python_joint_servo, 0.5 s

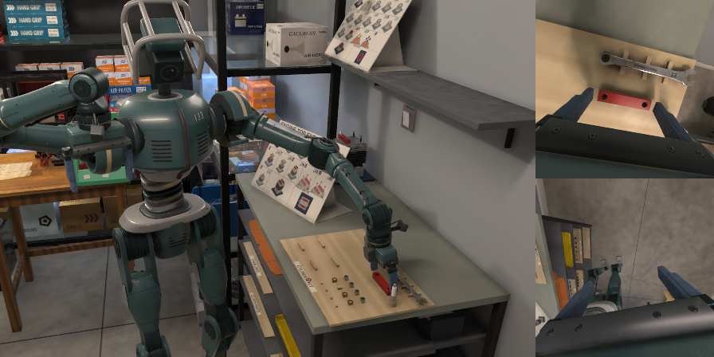R joints 135 63 -102 108 -60 111 -131, 360 -298 418, 0 0 -100, 0 -100 0, 110. L joints 72 37 -85 50 71 -74 88, 600 385 39, 8 19 -98, 94 -33 1, 104. Torso joints 485. Base. Camera 1358 -558 842, -75 53 -40, 57 82 1
right.servo_j([2.364, 1.096, -1.772, 1.891, -1.055, 1.933, -2.287])
right.gripper.move(0.110)
left.servo_j([1.251, 0.638, -1.492, 0.881, 1.231, -1.300, 1.541])
left.gripper.move(0.104)
torso.move(0.485)
base.move(0.000, 0.000, 0.000)

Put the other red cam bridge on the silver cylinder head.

left.servo_j([1.227, 0.621, -1.489, 0.850, 1.225, -1.273, 1.533])
